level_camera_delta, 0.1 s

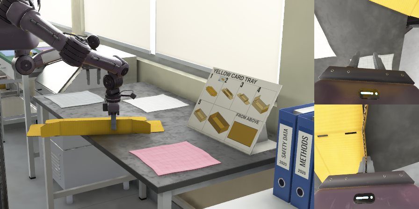R -186 685 2025, -1 100 7, 12 7 -99, 2. L -320 582 2423, 0 100 0, -95 0 -31, 40. Base. Camera 1523, 0 28 96, 100 0 0

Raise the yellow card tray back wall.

R512500516500482500498 L500500500 B500500500
